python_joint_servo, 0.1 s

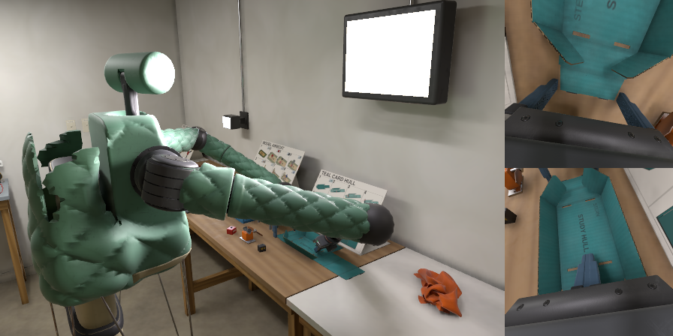R joints 74 30 -106 86 -65 32 -57, 792 35 17, -1 68 -74, 100 2 0, 0. L joints 83 44 -114 93 -98 61 -37, 786 268 13, 0 0 -100, -100 -1 0, 110. Torso joints 846. Base. Camera -207 -1162 832, 48 83 -27, 86 -51 -4
right.servo_j([1.296, 0.527, -1.856, 1.506, -1.141, 0.565, -0.989])
right.gripper.move(0.000)
left.servo_j([1.446, 0.764, -1.986, 1.626, -1.710, 1.070, -0.639])
left.gripper.move(0.110)
torso.move(0.846)
base.move(0.000, 0.000, 0.000)

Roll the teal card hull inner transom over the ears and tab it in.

right.servo_j([1.292, 0.521, -1.862, 1.500, -1.144, 0.563, -0.988])
left.servo_j([1.444, 0.761, -1.986, 1.622, -1.712, 1.068, -0.639])
